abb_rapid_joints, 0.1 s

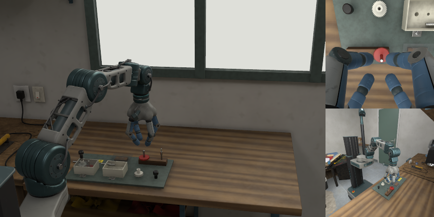R joints -8 28 46 60 1 73 -64, 692 -152 119, 0 0 -100, 73 68 0, 36, tips 0 -28 157, 27 0 157, 0 27 157, -27 0 157. Torso joints 522. Camera -746 -504 853, 91 17 -38, 17 -98 -3
MoveAbsJ [-8.0,28.3,46.4,60.3,0.8,73.2,-64.1], vmax, fine, tool0;
g_MoveTo 36.0;
Set_thumb [0.0,-27.5,157.3];
Set_index [27.3,0.0,157.1];
Set_middle [0.0,27.5,157.4];
Set_ring [-27.3,0.0,157.3];
Set_torso [521.8];

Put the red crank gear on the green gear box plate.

MoveAbsJ [-8.1,28.3,47.4,60.7,0.9,71.8,-63.9], vmax, fine, tool0;
g_MoveTo 29.0;
Set_thumb [0.0,-22.5,157.3];
Set_index [23.3,0.0,157.1];
Set_middle [0.0,22.5,157.4];
Set_ring [-22.4,0.0,157.3];
